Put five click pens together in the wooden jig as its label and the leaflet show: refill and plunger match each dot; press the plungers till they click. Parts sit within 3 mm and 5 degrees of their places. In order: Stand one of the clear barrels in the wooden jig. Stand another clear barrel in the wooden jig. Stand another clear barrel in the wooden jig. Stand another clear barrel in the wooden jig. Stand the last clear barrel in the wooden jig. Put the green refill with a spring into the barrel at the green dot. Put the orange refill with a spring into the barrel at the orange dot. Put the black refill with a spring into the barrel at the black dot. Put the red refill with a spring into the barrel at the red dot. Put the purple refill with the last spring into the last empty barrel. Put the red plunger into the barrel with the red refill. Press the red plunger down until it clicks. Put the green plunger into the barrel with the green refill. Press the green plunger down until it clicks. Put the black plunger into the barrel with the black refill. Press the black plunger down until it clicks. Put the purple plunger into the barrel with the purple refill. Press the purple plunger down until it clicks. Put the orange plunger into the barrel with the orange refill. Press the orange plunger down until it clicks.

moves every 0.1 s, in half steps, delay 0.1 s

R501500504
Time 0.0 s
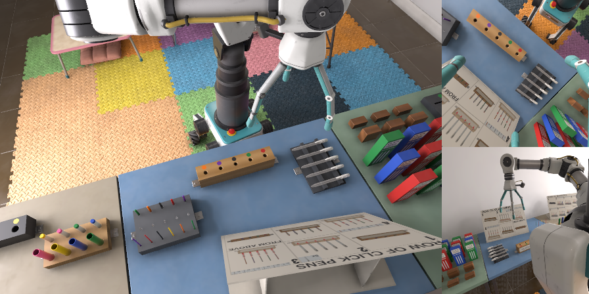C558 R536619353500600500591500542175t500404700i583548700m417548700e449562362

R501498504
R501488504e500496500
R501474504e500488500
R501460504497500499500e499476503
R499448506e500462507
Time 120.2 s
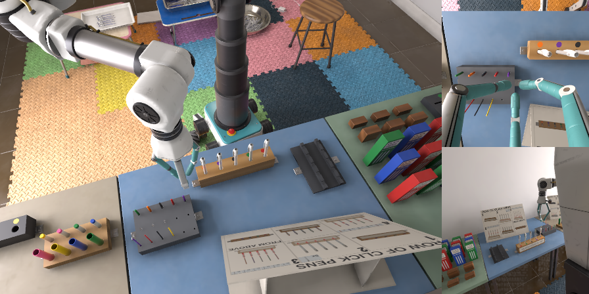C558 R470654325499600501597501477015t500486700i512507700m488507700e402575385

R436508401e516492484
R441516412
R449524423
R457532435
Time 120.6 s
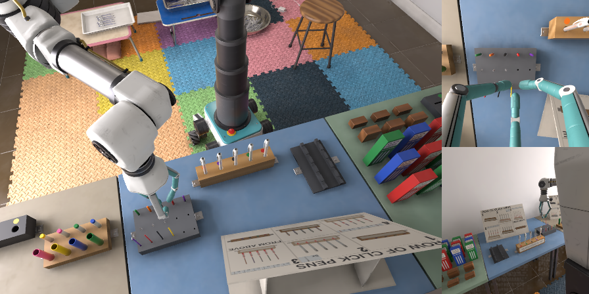C558 R460656309500600501597500477015t500486700i512507700m488507700e406575382

R464536445
R477528463
hold
R498504497
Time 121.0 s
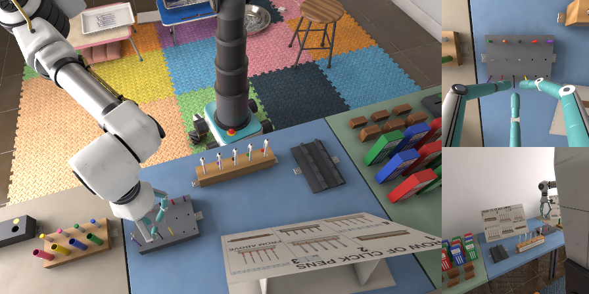C558 R455661301500600501597500477015t500486700i512507700m488507700e409577380

hold
hold
R502516499
R503530493
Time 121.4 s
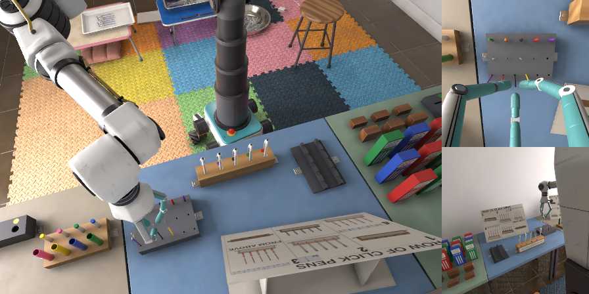C558 R455661301500600500597500477015t500486700i512507700m488507700e409577380

R504538492
R503536493
R502532499
R501528502
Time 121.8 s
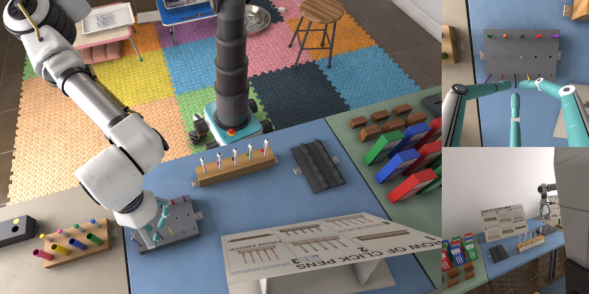C558 R456667299500600501597500477015t500486700i512507700m488507700e412580379

R499520503
hold
hold
R502500503t500504500i497498500m503498500
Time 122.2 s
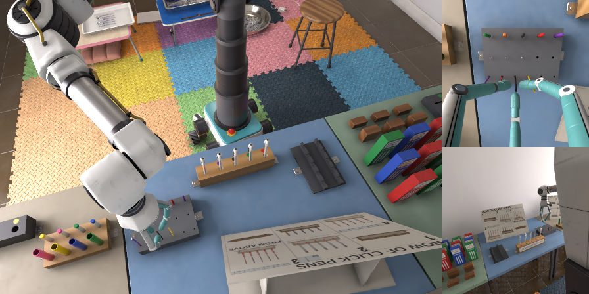C558 R455670299500600500597500477015t500486700i512507700m488507700e412581379

Rt500506500i495497500m505497500
Rt500506500i495497500m505497500
Rt500506500i495497500m505497500
Rt500506500i495497500m505497500
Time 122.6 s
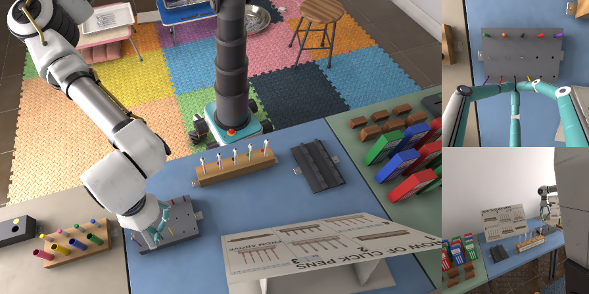C558 R456670299500600500597500477002t500493700i506504700m494504700e412581379

Rt500502499i497498499m503498499
Ri497498498m503498498
hold
Rt500502499
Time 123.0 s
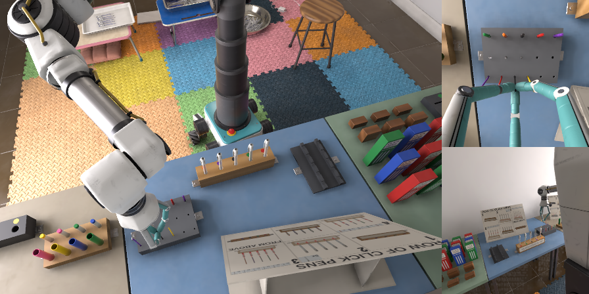C558 R456670299500600500597500477000t500493700i506504700m494503700e412581379

Rm502499499
hold
R499488503
R499466503
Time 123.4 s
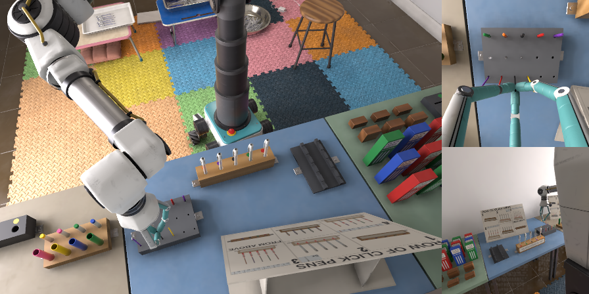C558 R456670299500600500597500477000t500494699i506504700m494503700e412581379

R499442503
R501426504
R503428515
R504442534
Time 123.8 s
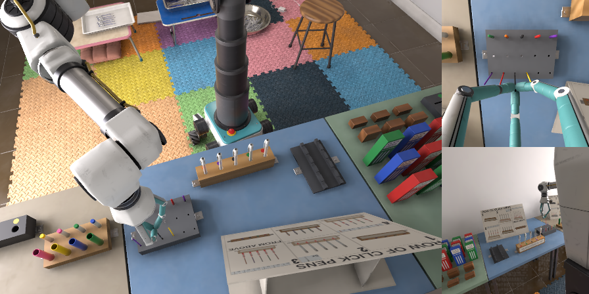C558 R455659300500600500597500477000t500494699i506504700m494503700e410577380

R504460551
R504480563
R503492557
R502500538
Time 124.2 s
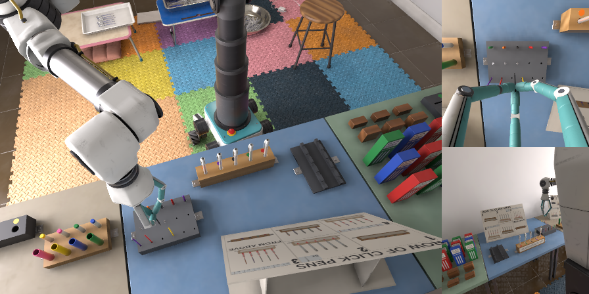C558 R456654308500600500597500477000t500494699i506504700m494503700e403574384

Re491486504
hold
hold
hold
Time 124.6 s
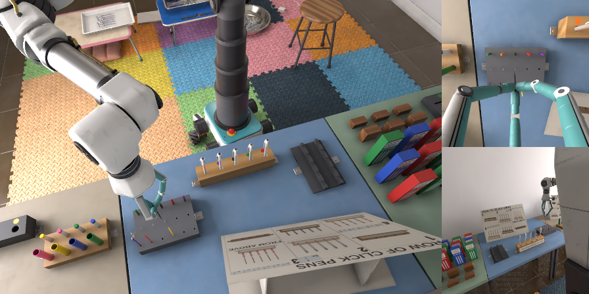C558 R456654310500600500597500477000t500494699i506504700m494503700e402573385

R503508505
R505518507
R503526508
R502526506
R501524504
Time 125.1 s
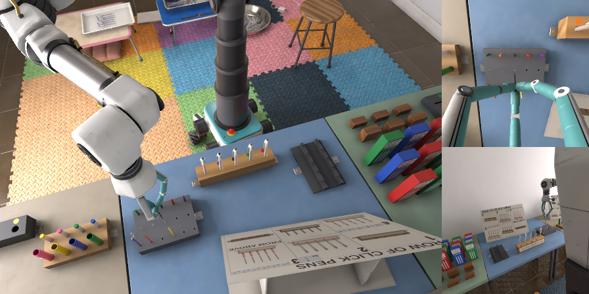C558 R456657311500600500597500477000t500494699i506504700m494503700e402574385

R501522502i498499499m503498499
R501516502
hold
hold
